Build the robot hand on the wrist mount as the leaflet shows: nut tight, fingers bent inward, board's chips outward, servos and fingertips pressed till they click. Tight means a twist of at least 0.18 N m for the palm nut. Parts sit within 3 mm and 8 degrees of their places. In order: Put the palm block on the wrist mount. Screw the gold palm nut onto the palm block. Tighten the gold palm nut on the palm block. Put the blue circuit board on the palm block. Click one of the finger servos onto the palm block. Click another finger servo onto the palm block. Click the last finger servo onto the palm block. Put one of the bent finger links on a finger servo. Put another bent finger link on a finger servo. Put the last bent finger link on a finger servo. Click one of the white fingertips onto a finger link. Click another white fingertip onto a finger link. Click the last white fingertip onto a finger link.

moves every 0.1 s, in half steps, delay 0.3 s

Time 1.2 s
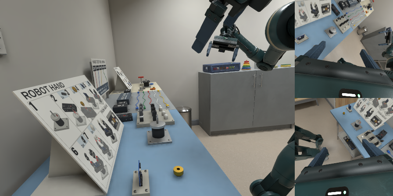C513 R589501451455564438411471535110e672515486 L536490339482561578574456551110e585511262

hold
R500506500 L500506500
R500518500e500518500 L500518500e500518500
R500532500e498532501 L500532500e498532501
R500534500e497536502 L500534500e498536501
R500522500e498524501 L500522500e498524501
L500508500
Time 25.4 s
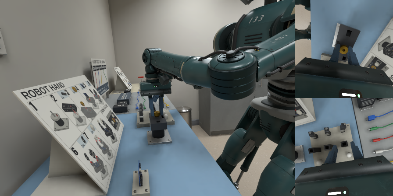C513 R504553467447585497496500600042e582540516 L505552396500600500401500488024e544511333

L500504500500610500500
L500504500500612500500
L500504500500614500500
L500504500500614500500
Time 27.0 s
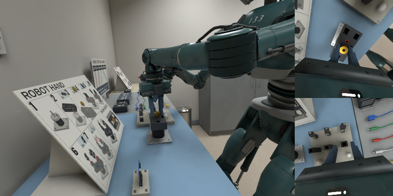C513 R504553468447585497496500600042e582540516 L505552397500600500600500508024e541499331

L499502498500612500500
L499500498501612502500
L499500498501612502500
L499500498500612500500
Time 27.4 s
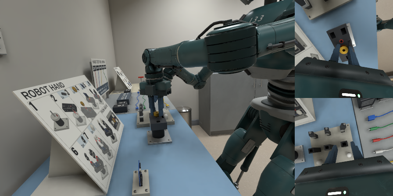C513 R504553468447585497496500600042e582540516 L506552397500600500573500432024e541497331

L499500498500612500500
L497500500501608502500
L497500500500594500500
L497500500500572500500
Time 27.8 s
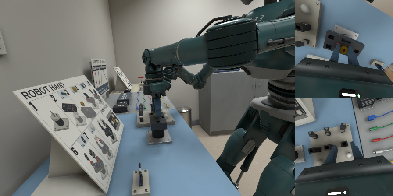C513 R504553468447585497496500600042e582540516 L506552397500600500509500400024e541495330

L497500500501540502500
L497500500501514502500
hold
L498500501500500500500
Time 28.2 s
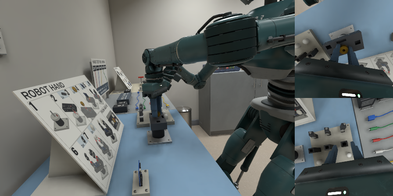C513 R504553467447585497496500600042e582540516 L506552396500600500444500417024e541494330

hold
L498500501500498500510
L497500500500498500509
hold
hold
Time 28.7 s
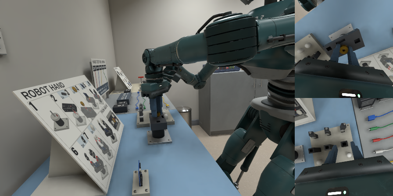C513 R504553467447585497496500600042e582540516 L506552396500600500438500422024e541494330

L501500502500496500500
L501500502500472500500
L500500500500444500500
L502500499500418500500
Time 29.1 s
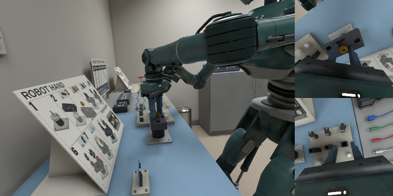C513 R504553467447585497496500600042e582540516 L505552396500600500439500421033e541494330

L502500499500400500500
L500500500500392500500
L498500501500390500500
L500500500500390500500
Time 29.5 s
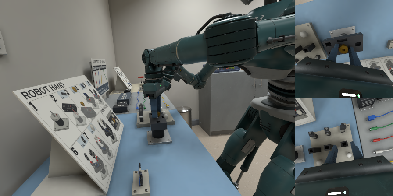C513 R504553467447585497496500600042e582540516 L505552396500600499472500404033e541495330

L500500500500390500500
L500500500500390500500
L500500500500390500500
L500500500500392500500
